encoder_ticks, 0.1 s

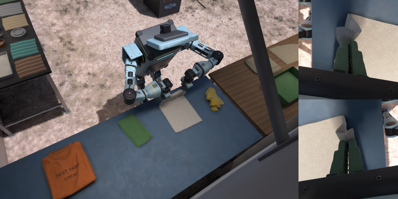R joints 104 38 -90 127 86 -90 3, 353 -126 926, -7 1 -100, -100 7 7, 4. L joints 106 31 -92 121 86 -89 -4, 366 92 927, -6 1 -100, 100 -7 -6, 3. Torso joints 443. Base. Camera 1058 -807 2323, -45 34 -83, 53 85 6
3231,2482,1026,3489,3022,1029,2080,4,3258,2402,1004,3428,3032,1038,2007,3,443,0,0,2048

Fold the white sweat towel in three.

3202,2477,1027,3401,3074,1036,1995,0,3231,2383,1002,3324,3085,1034,1921,5,443,0,0,2048
